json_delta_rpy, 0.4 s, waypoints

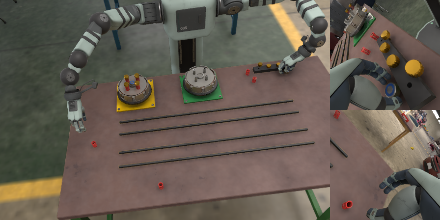R 624 -519 157, 0 0 -100, 100 -6 0, 40, tips 13 13 105, 20 65 105, 5 65 105, -9 34 56. L 339 452 15, 0 0 -100, -10 99 0, 35, tips 13 -16 105, 20 -63 105, 5 -63 105, -8 -34 55. Base. Camera 1333 -176 1052, -63 -1 -78, 10 99 -9

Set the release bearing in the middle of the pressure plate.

{"right": {"position": {"x": 0.0, "y": -0.1, "z": -0.1}, "thumb": {"thumb_x": 0.1, "thumb_y": -0.2, "thumb_z": 0.0}, "index": {"index_x": 0.0, "index_y": 0.2, "index_z": 0.0}, "middle": {"middle_x": -0.3, "middle_y": -0.1, "middle_z": 0.0}, "ring": {"ring_x": 0.0, "ring_y": 0.0, "ring_z": -0.8}}, "left": {"position": {"x": 0.3, "y": -0.2, "z": -2.5}, "rotation": {"roll": 0.0, "pitch": 0.1, "yaw": 0.0}, "grip": 0.40, "thumb": {"thumb_x": 0.1, "thumb_y": -1.9, "thumb_z": 0.0}, "index": {"index_x": 0.0, "index_y": 1.0, "index_z": 0.0}, "middle": {"middle_x": 0.0, "middle_y": 1.0, "middle_z": 0.0}, "ring": {"ring_x": 0.0, "ring_y": 0.0, "ring_z": -0.6}}}
